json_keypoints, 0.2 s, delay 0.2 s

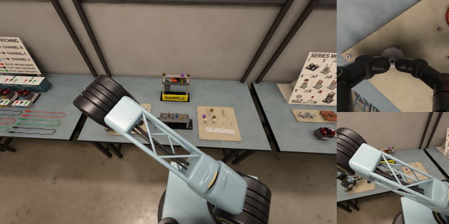R 441 681 885, 6 -4 -100, 88 -47 7, 6, tips 0 -16 158, 30 121 160, 0 13 161, -30 125 157. Base. Camera 11 216 1791, 56 10 -82, 17 -99 0
{"arm": {"points": [433.7, 684.9, 1004.4, 429.4, 686.7, 883.8, 452.3, 674.4, 885.6], "thumb": [0.0, -16.3, 158.5], "index": [30.3, 121.0, 160.3], "middle": [0.0, 13.1, 160.9], "ring": [-30.3, 124.6, 157.1]}, "base": [0.0, 0.0, 0.000]}

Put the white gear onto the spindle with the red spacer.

{"arm": {"points": [439.2, 665.6, 1041.3, 437.4, 665.8, 920.9, 455.6, 656.7, 922.3], "thumb": [0.0, -12.1, 155.7], "index": [30.3, 111.8, 167.4], "middle": [0.0, 6.1, 155.9], "ring": [-30.3, 113.9, 165.2]}}
